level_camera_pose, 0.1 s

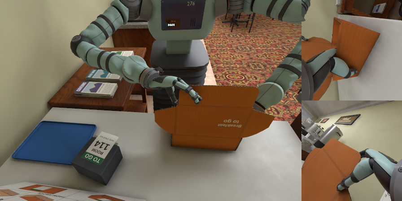R 83 303 332, 58 66 -47, 43 -74 -52, 81, tips 12 -10 103, 18 88 105, 4 89 105. L 284 517 360, -6 86 -50, 100 2 -9, 3, tips 9 -31 103, 19 -46 104, 3 -48 104. Base. Camera 1324, -4 66 75, 100 6 0
R521576333558566453543426448081t500500500i500500500m500500500 L571629340494586450600502491003t500500500i500500500m500500500 B500500500

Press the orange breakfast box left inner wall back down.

R521576334563567462552426456081i500501499 L571632340494586450600502491000t507472486i498517491m501509496
